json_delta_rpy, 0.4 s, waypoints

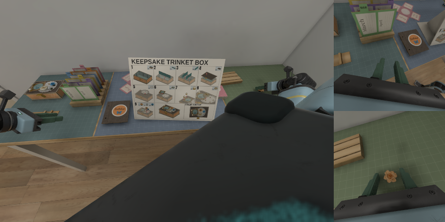R 290 -862 26, 59 -33 -74, -49 -87 0, 55. L 660 184 119, 34 -60 -73, -87 -49 0, 27. Base. Head -34 53. Camera 159 -42 536, 50 -34 -80, -56 -83 0

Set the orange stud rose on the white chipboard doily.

{"right": {"position": {"x": 1.3, "y": -0.9, "z": -6.7}}, "left": {"position": {"x": 0.0, "y": 0.0, "z": -0.2}}, "base": {"forward": 0.0, "left": 0.1, "turn_left": 0.0}}
